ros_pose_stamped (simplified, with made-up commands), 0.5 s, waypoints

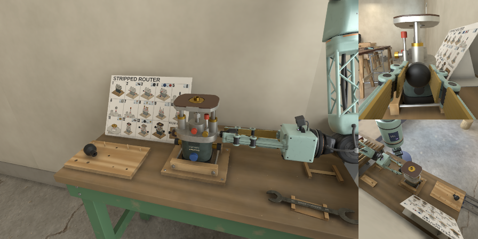R 698 -76 899, 81 59 0, 58 -80 -18, 45. Base. Camera 308 414 1276, 73 -52 -45, -60 -80 -6
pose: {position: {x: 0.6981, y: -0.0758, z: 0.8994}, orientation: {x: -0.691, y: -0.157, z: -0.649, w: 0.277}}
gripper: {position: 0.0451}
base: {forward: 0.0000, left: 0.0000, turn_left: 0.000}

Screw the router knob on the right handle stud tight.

pose: {position: {x: 0.6980, y: -0.0757, z: 0.8994}, orientation: {x: -0.690, y: -0.158, z: -0.650, w: 0.276}}
gripper: {position: 0.0554}
